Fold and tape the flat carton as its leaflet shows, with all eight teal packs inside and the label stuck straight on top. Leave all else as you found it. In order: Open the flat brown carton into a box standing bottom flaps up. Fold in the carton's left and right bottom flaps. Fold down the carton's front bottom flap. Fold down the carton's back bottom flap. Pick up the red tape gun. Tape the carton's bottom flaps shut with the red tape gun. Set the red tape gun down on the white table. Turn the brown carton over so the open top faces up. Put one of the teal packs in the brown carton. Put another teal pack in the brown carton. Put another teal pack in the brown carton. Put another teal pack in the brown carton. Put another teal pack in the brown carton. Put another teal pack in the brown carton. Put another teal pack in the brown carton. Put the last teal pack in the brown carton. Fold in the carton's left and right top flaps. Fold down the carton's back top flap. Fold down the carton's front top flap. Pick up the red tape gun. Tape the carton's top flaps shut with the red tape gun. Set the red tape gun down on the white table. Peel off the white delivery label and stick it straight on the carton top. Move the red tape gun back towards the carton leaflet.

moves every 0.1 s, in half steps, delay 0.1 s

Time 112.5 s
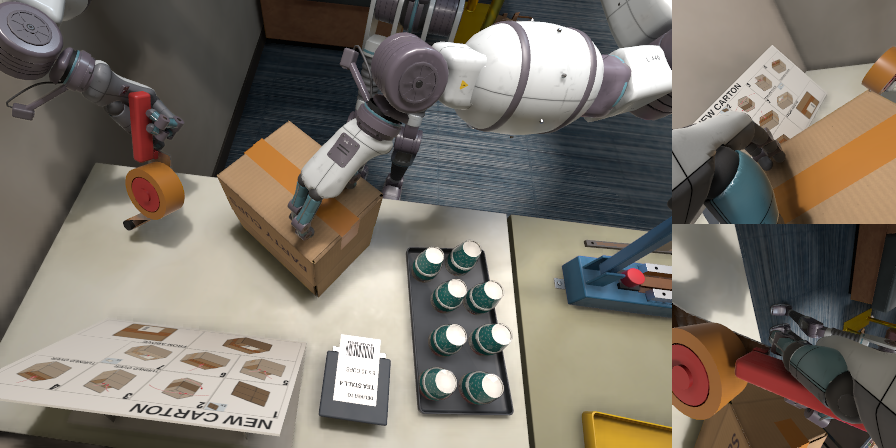C563 R433644361573546450510566575000t583619597i532555593m507553581e397572478 L505637326496600505569499572104t523504653i530380654m506380655e639597363

R501602591452478524500e483514614 L509472377530510544500t498499500m501501499
R500598588451480522500e488510607 L512500371507520543500m501503500
R498596581451484520500 L509508377488528542500m501503500
R496596569455488517500 L507516395475532537500
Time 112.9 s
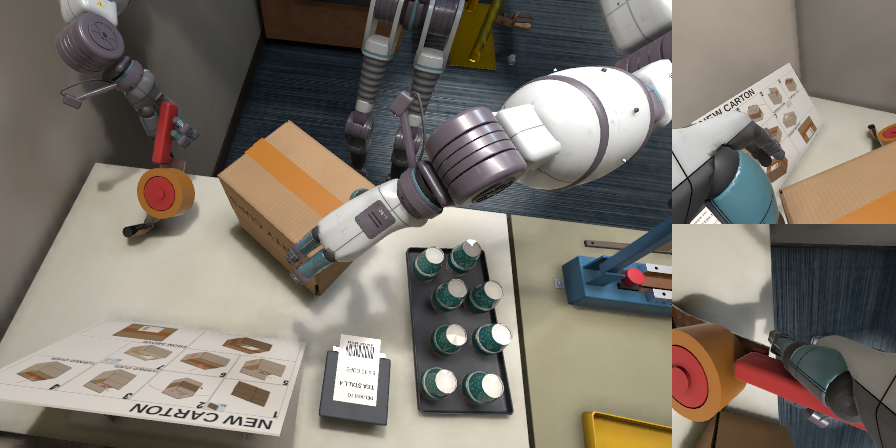C563 R433665378574542447487586549000t583619598i532555593m506553581e394576499 L506630304472592528575502566111t522507653i530377654m506375654e638600364

R495592556457490516500 L505516410468534533500m500501500
R495584545459492512500 L511514429461538528500
R496576537464496510500 L524528449456542524500e445550515
R497568529469498507500 L539542472453546520500e459550518
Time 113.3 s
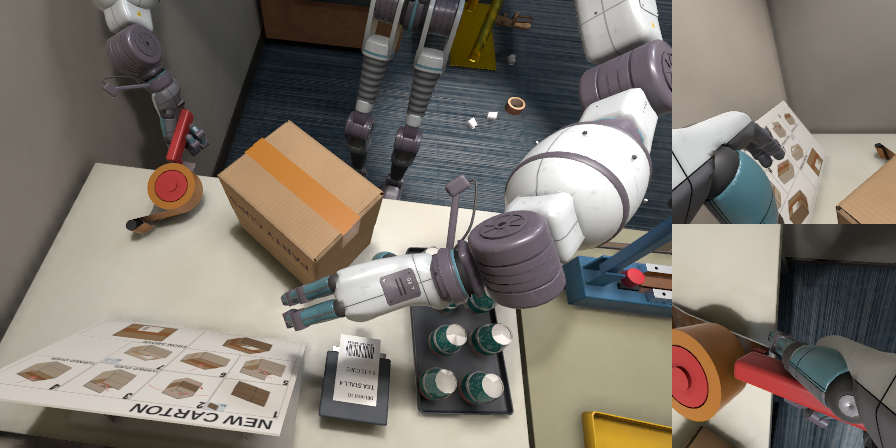C563 R432683389575532442473595518000t584618598i532555593m506553581e394580513 L507632285457588519585533541110t521507653i530377654m506376654e629608365

R498562523472498506500 L543548500453548520500e478542517
R498558521477498504500 L537538515459542516500
R496546511 L517528511478524506500
L498512499494510500500
